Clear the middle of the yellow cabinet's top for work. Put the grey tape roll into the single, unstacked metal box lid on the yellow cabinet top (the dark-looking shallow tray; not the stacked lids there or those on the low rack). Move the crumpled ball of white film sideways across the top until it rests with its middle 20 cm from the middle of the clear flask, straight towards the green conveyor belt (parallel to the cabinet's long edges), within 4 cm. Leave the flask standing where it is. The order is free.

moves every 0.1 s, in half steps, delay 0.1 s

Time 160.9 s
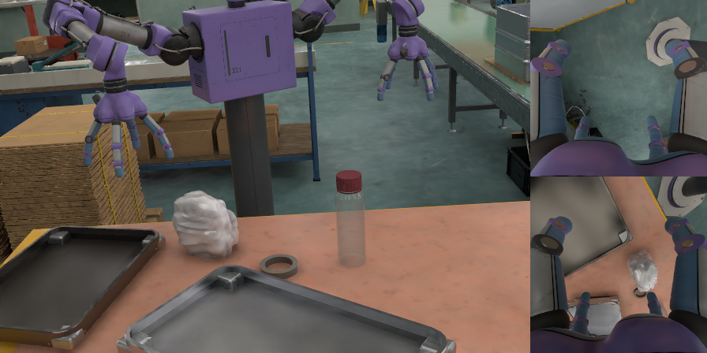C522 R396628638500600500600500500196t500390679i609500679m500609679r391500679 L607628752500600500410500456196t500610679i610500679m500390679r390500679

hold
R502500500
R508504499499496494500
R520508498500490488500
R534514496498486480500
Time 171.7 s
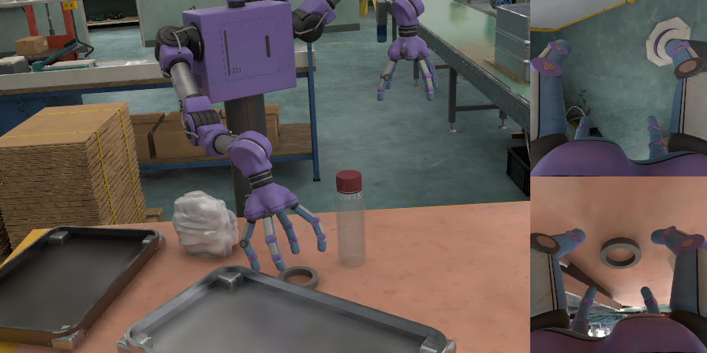C522 R497681584526591467594469487153t500413680i585500680m500585680r415500680 L607628752500600500410500456196t500610679i610500679m500390679r390500679

R534482465483480483500
R539488466479480486500
R533496471480484489500
R526498477482488493500
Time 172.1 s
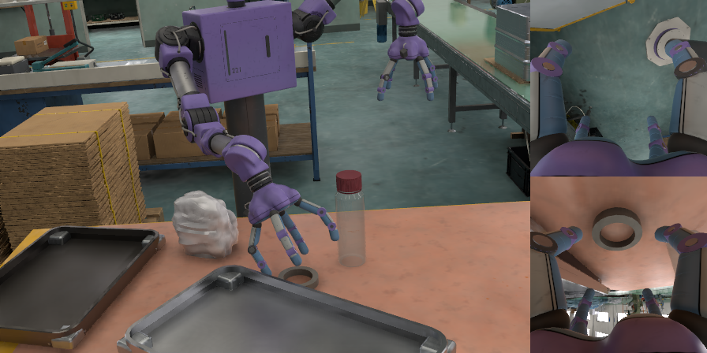C522 R505677576543581461590456507164t500408679i592500679m500592679r409500679 L607628752500600500410500456196t500610679i610500679m500390679r390500679

R519498484487492496500
R515500491491494498500
R507500495
hold
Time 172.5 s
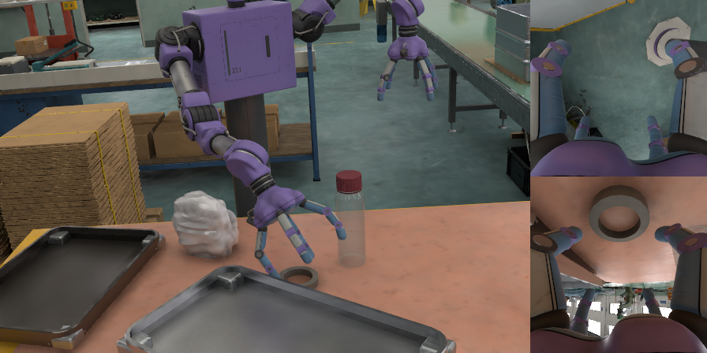C522 R508676573547577457588455516164t500408679i592500679m500592679r408500679 L607628752500600500410500456196t500610679i610500679m500390679r390500679

hold
hold
R500504500
R502508500
R502510500
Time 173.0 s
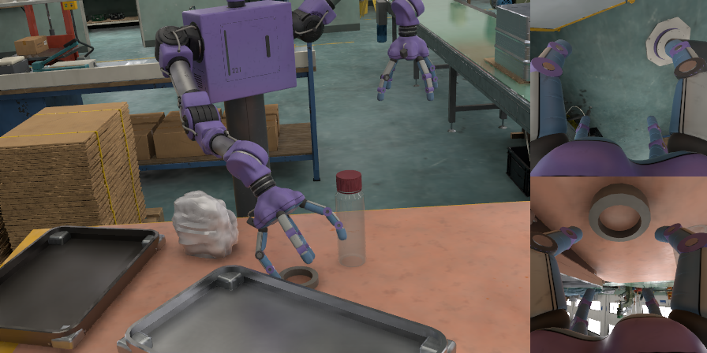C522 R509677572547577457588455516164t500408679i592500679m500592679r408500679 L607628752500600500410500456196t500610679i610500679m500390679r390500679

R500512500
R500512500
R500512500
R500510500
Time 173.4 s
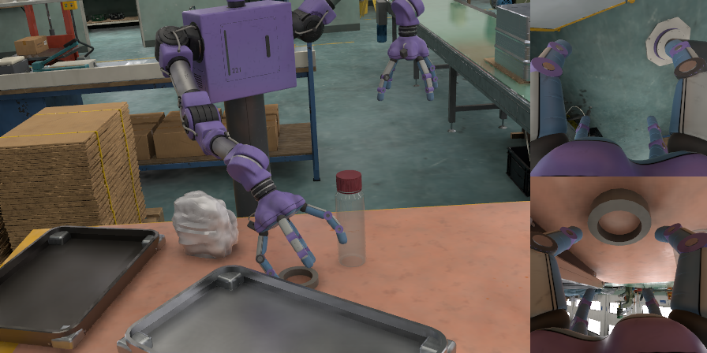C522 R509679572548577457588455516164t500408679i592500679m500592679r408500679 L607628752500600500410500456196t500610679i610500679m500390679r390500679

R500512500
R500512500
R500512500
R500512500
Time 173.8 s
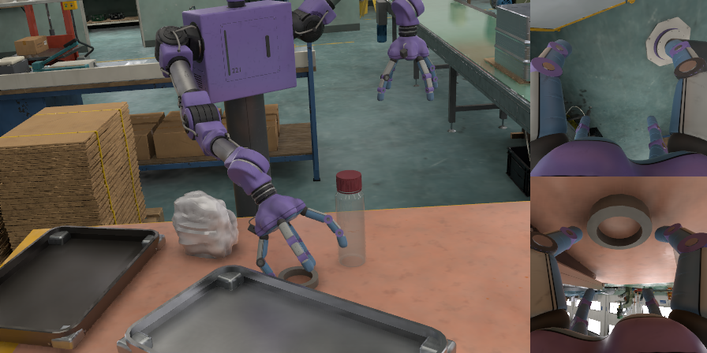C522 R509681572548577457588455516164t500408679i592500679m500592679r408500679 L607628752500600500410500456196t500610679i610500679m500390679r390500679

R500512500
R500510500
R500512500
R500512500
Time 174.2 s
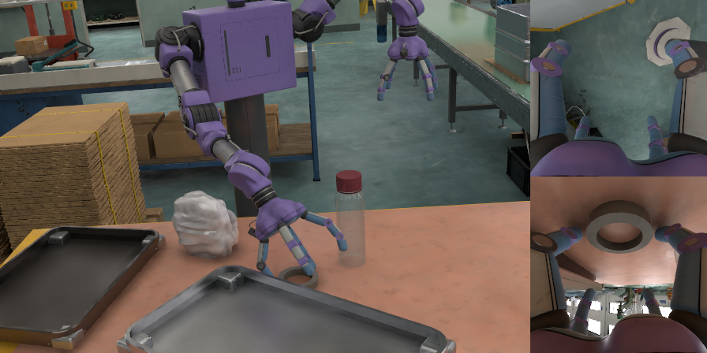C522 R509684572548577457588455516164t500408679i592500679m500592679r408500679 L607628752500600500410500456196t500610679i610500679m500390679r390500679

R500500500
hold
hold
hold
R500500500
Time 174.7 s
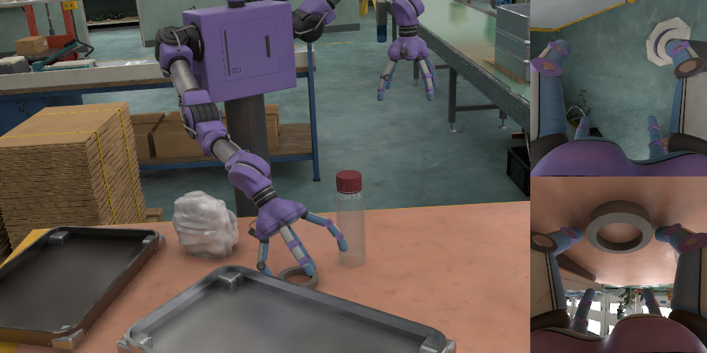C522 R509684572547577457588455516164t500408679i592500679m500592679r408500679 L607628752500600500410500456196t500610679i610500679m500390679r390500679

hold
Rt500510500i491500500m500492500r508500500
Rt500513500i488500500m500488500r512500500
R500498500i488500500m500488500r512500500
Rt500505500i488500500m500488500r512500500
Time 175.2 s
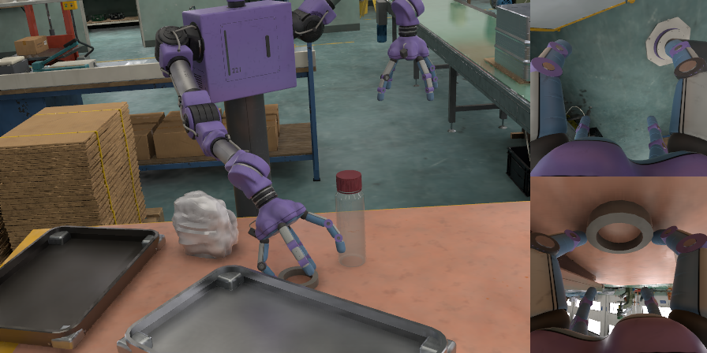C522 R509684572548577457588455516145t500419679i583500679m500583679r417500679 L607628752500600500410500456196t500610679i610500679m500390679r390500679

R500502500t500491500i500499500m500488500r512500500
Rm500488500r512500500
R500504500m500488500r512500500
R500504500m500488500r512500500
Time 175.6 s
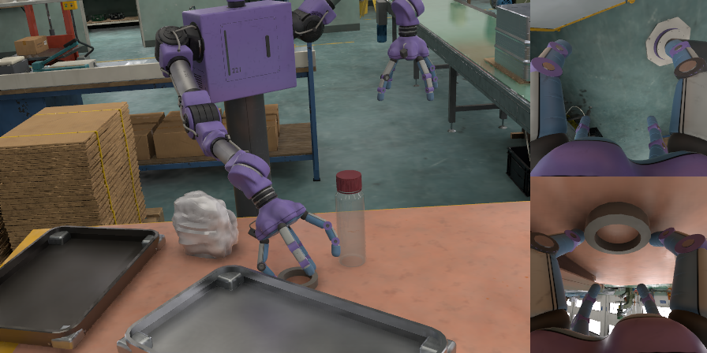C522 R509684572547577457588455516138t500413679i581500679m500571679r429500679 L607628752500600500410500456196t500610679i610500679m500390679r390500679

R500504500t500509500i495500500m500498500r502500500
Rt500514500i489500500m500496499r504500499
Rt500513500i488500500m500497499r503500499
Rt500509500i489499500m500495499r505500499
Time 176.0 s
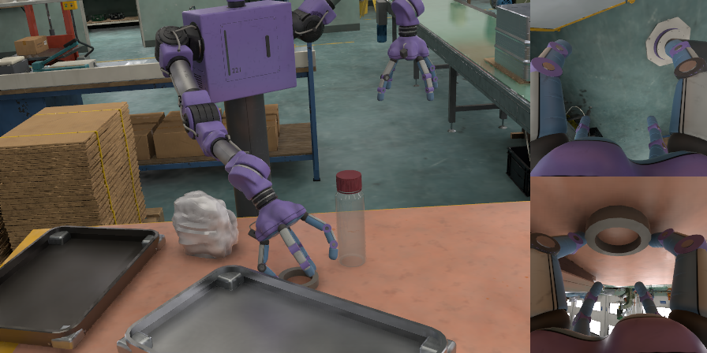C522 R509685572547577457588455516123t500419679i578502679m500562678r438500678 L607628752500600500410500456196t500610679i610500679m500390679r390500679

Ri491496500
Ri491494500
hold
R500496500
R500486500500504500500
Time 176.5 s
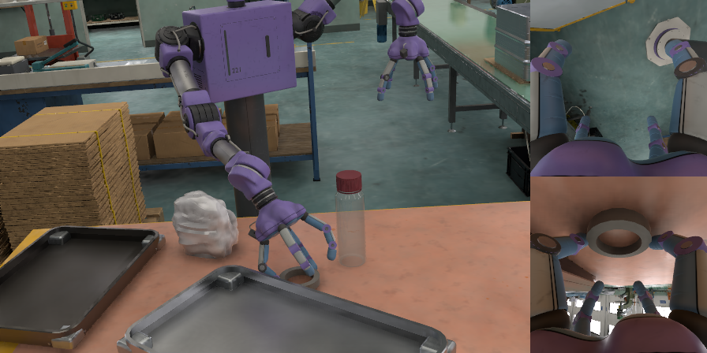C522 R509685572548577457588455516117t500421679i577504679m500558678r442500678 L607628752500600500410500456196t500610679i610500679m500390679r390500679

R496474503500508500500
R485458507500516500500
R471442509500520500500
R456426514500516500500
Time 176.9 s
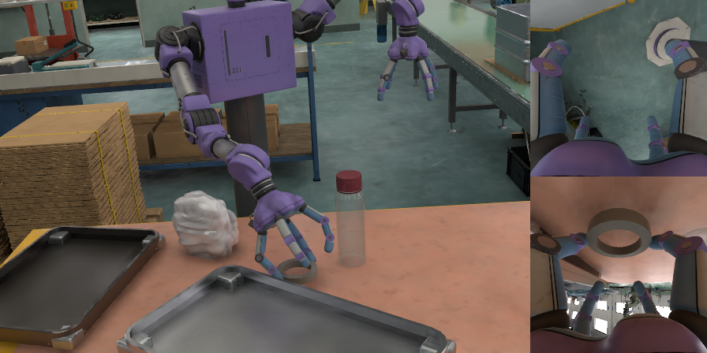C522 R507678573544577453589455509117t500421679i577504679m500558678r442500678 L607628752500600500410500456196t500610679i610500679m500390679r390500679

R444416516500510500500
R434414516500502500500
R423422512500496500500
R410438506500492500500i492493500
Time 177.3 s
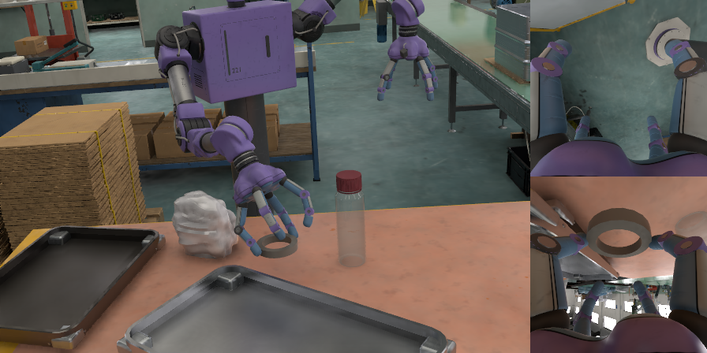C522 R494660576541576450589455504117t500421679i577504679m500558678r442500678 L607628752500600500410500456196t500610679i610500679m500390679r390500679

R400454498502492500500
R391470494502492500500
R389480492502494500500
R387492494502494500500
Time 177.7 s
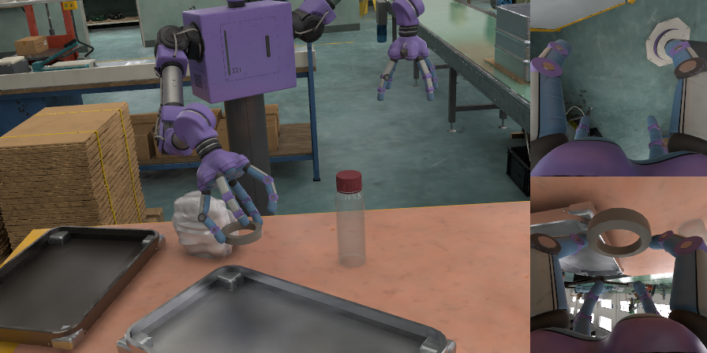C522 R473652576543576452589454508117t500421679i577503679m500558678r442500678 L607628752500600500410500456196t500610679i610500679m500390679r390500679

R388502498500494500500
R387510503500494500500
R387512507500494500500
R390516512500494500500
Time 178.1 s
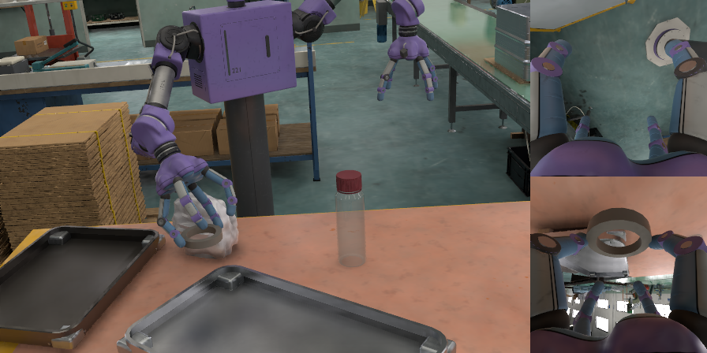C522 R449652576545576454588454511117t500421679i577503679m500558678r442500678 L607628752500600500410500456196t500610679i610500679m500390679r390500679

R391520518500494500500
R392520522502494500500
R393520524
R393522526500496500500
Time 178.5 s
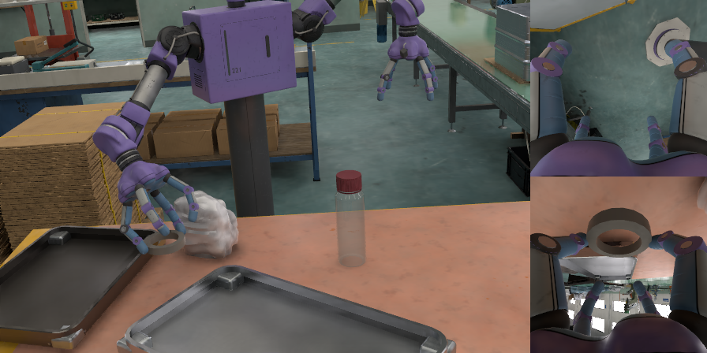C522 R429656579547576456588454515117t500421679i577503679m500558678r442500678 L607628752500600499410499456196t500610679i610500679m500390679r390500679

R393522526
R393522528500496500500
R395524527
R398530529
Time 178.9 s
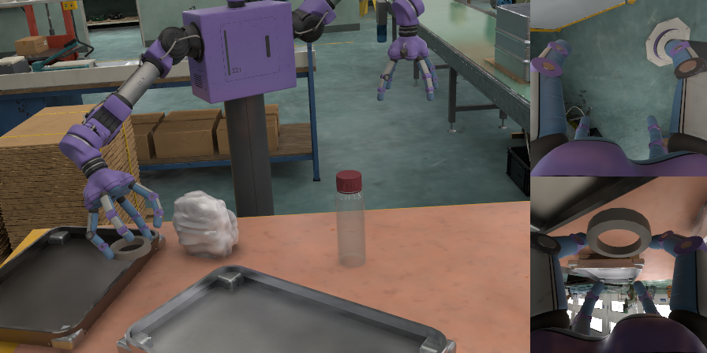C522 R403661586548576457587455517117t500421679i577503679m500558678r442500678 L607628751500600499410499456196t500610679i610500679m500390679r390500679

R404538530
R414550530
R428556528
R445556524
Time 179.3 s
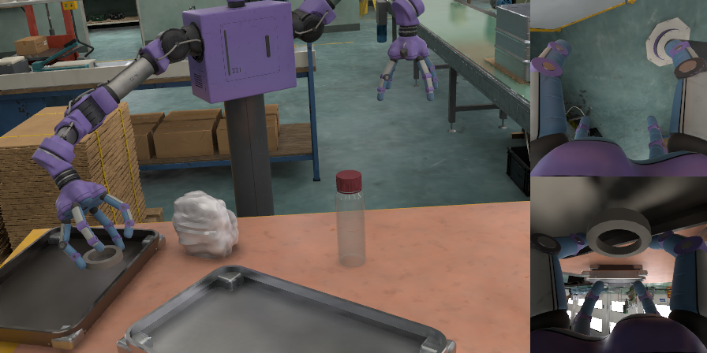C522 R384671592548576457587454517117t500421679i577503679m500558678r442500678 L607628752500600500410500456196t500610679i610500679m500390679r390500679

R459552522
R470542516
R478532512
R489520508502500502500
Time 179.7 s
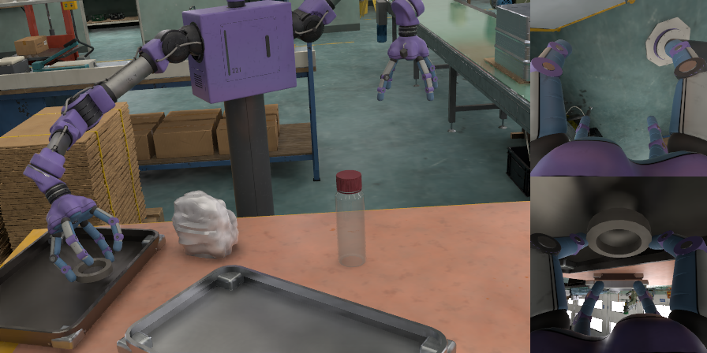C522 R376680595548576457587454517117t500421679i577503679m500558678r442500678 L607628752500600500410500456196t500610679i610500679m500390679r390500679

R495510505t500504500i494496500
Rt500501500i499499500
Rt500498500i502500500m500502500r498500500
Rt500496500i504500500m500504500r496500500
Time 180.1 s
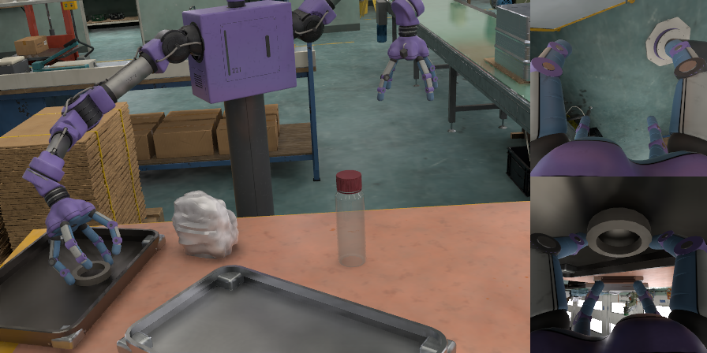C522 R374683597548577457588455517118t500420679i578504679m500558678r442500678 L607628752500600500410500456196t500610679i610500679m500390679r390500679

Rt500494500i506499500m500510500r490500500
Rt500488500i513497500m500525501r475500501
Rt500493500i508497500m500523501r477500501
Rt500501500i501498500
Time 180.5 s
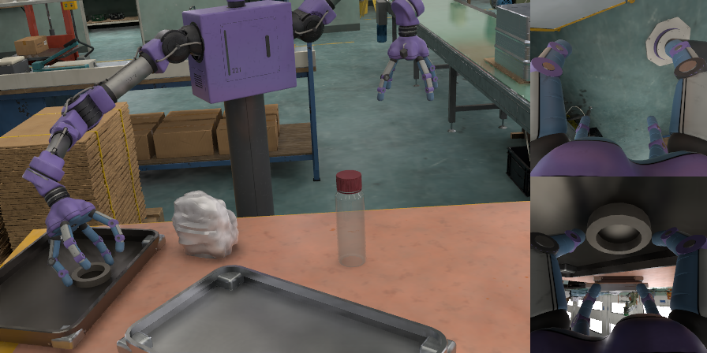C522 R374683597548577457588455517137t500413679i585503679m500569678r431500678 L607628752500600500410500456196t500610679i610500679m500390679r390500679

Rt500506500i496499500
hold
Rm500501500r499500500
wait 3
R500486500
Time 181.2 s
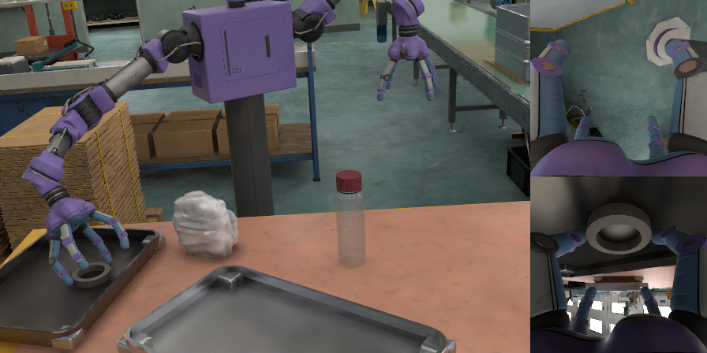C522 R374683597548577457588455517150t500415679i585501679m500585679r415500679 L607628752500600500410500456196t500610679i610500679m500390679r390500679

R502470500500498500500
R507452503500492502500
R518440509501484506500t500494500i506499500m500506500r494500500
R535434516500474510500t500481500i518499500m500518500r482500500
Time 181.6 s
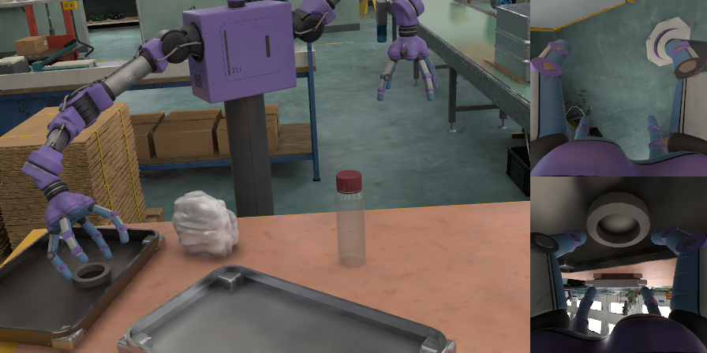C522 R375677597548577459587455519150t500415679i585501679m500585679r415500679 L607628752500600500410500456196t500610679i610500679m500390679r390500679

R551436523500468512500t500475500i522500500m500522500r478500500
R560442530501464514500t500484500i517500500m500518500r482500500
R563446533501462514500t500494500
R561446535498462513500t500499500i502500500m500503500
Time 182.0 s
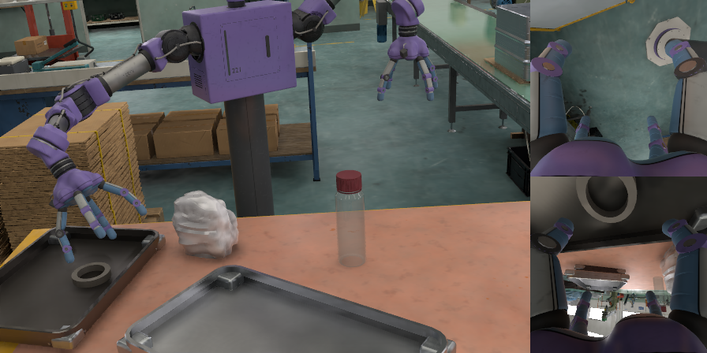C522 R385664602549582469585463537196t500391679i607500679m500607679r393500679 L607628752500600500410500456196t500610679i610500679m500390679r390500679

R562446539498462513500
R563446543496462513500
R563450545497462515500
R562458550495464515500
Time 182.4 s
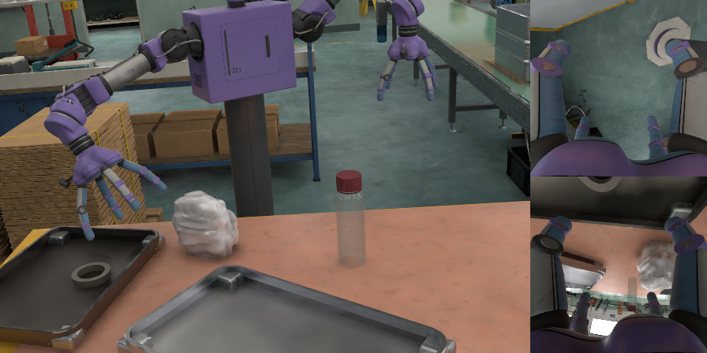C522 R398652610547586480575473560196t500390679i609500679m500610679r390500679 L607628752500600500410500456196t500610679i610500679m500390679r390500679

R566466551495464515500
R567476555493464516500
R569480554492464514500
R565482555492466514500
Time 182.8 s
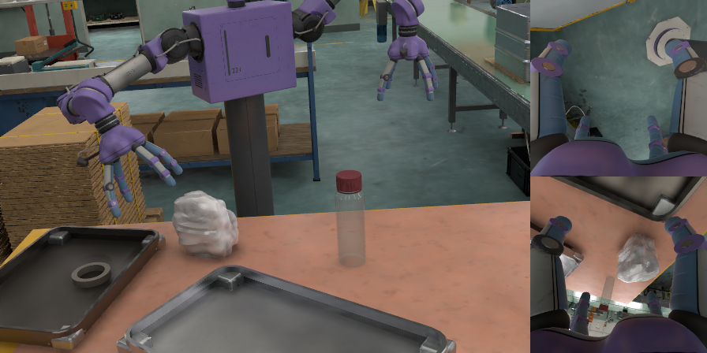C522 R411645622540590487559485579196t500390679i609500679m500610679r390500679 L607628752500600500410500456196t500610679i610500679m500390679r390500679

R561484554490468514500
R551488547492474512500
R542490539493478507500
R529494527495484505500
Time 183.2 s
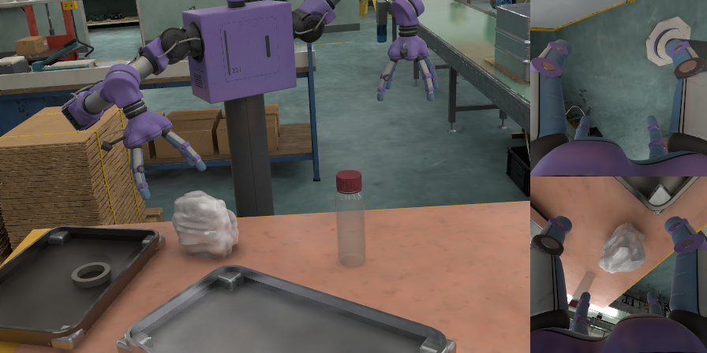C522 R423641633534593488541497591196t500390679i609500679m500610679r390500679 L607628752500600500410500456196t500610679i610500679m500390679r390500679

R518496519496490503500
R510498510
R503500504502498500500
hold
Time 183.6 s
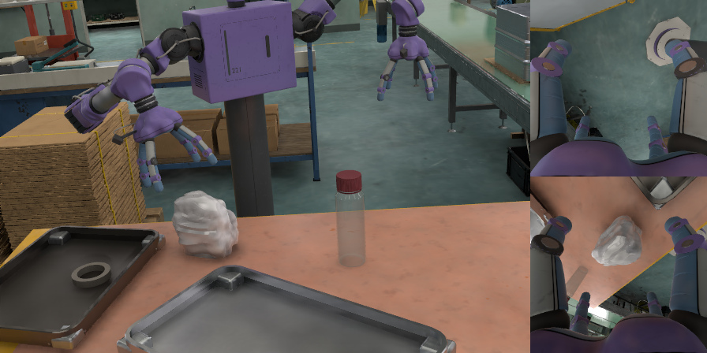C522 R428640637532594488534501594196t500390679i609500679m500610679r390500679 L607628752500600500410500456196t500610679i610500679m500390679r390500679

R500500498
hold
hold
Ri501500500
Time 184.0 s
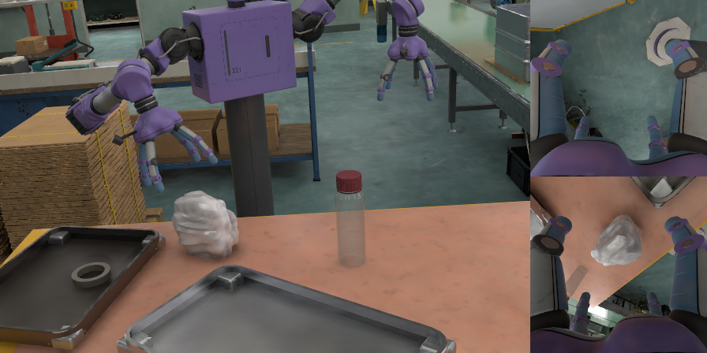C522 R428640637533594489533500594196t500390679i609500679m500610679r390500679 L607628752500600500410500456196t500610679i610500679m500390679r390500679

Ri506500497r494500497
Ri517500492r483500492
Ri527500485r477500488
Rr473500483
Ri521500486r483500488
